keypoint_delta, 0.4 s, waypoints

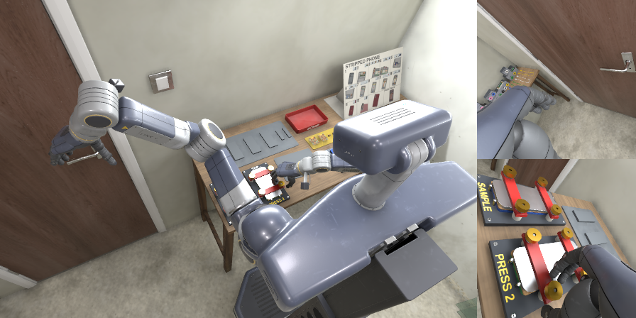R 229 1008 627, 1 100 0, -92 1 38, 39, tips 14 20 124, 24 74 125, 6 73 125, -10 40 66, -21 40 59. L -347 552 408, 0 100 0, 98 0 -18, 96, tips 15 12 123, 21 -106 124, 4 -106 125, -13 -107 122, -28 -104 102. Base. Camera 1919, 3 80 60, 100 -4 0

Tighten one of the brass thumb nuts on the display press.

R500499502496501533500501461t500500500i500499500m500501500r500500500l500500500 L500500500 B500500500
